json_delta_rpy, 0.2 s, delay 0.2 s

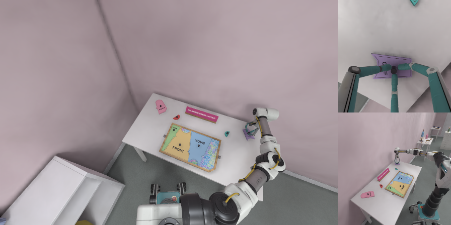R 544 -715 26, 0 0 -100, 93 -36 0, 18, tips 0 -15 198, 14 8 198, -13 8 198. Base. Camera 82 -15 1062, 56 -1 -83, -4 -100 -1

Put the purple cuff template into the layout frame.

{"arm": {"grip": 0.12, "thumb": {"thumb_x": 0.0, "thumb_y": 2.7, "thumb_z": -0.4}, "index": {"index_x": -2.3, "index_y": -1.3, "index_z": -0.1}, "middle": {"middle_x": 3.3, "middle_y": -2.3, "middle_z": -0.1}}}
